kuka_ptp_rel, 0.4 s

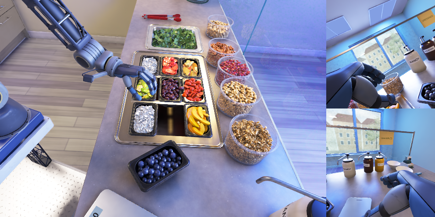R joints 17 -15 -4 137 85 30 -47, 590 -146 315, 40 63 -67, 88 -47 9, 81, tips 13 -10 103, 18 89 104, 3 90 105, -11 90 102. L joints 69 21 35 134 -49 -50 34, 662 307 203, 65 -26 -71, -76 -24 -61, 36, tips 12 -15 104, 18 -64 105, 3 -64 106, -10 -64 102. Torso joints 561. Camera 833 -93 627, -17 64 -75, 94 33 6

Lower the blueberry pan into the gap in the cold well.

L: PTP_REL {A1 -4.24, A2 8.54, A3 -0.59, A4 -5.54, A5 -12.03, A6 0.39, A7 -6.31}
L: GRIP(36.0)
